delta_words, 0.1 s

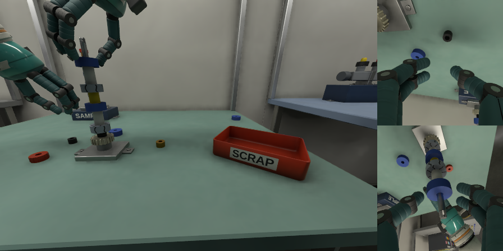R -198 -53 294, -47 88 1, -22 -11 -97, 48, tips 0 -33 146, 12 32 147, -12 32 147. L -326 63 348, 23 88 42, -97 17 17, 29, tips 0 24 145, 12 -23 147, -12 -23 147. Base. Head -19 18. Camera 162, 0 30 95, 100 0 0

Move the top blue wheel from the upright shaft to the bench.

R left 4 down 2 away 1 tipaway 0 open 1t500500500i500500500m500500500 L up 3 tipaway 1 ccw 3 tipright 1t500499500i500500500m500500500 B500500500 E501500
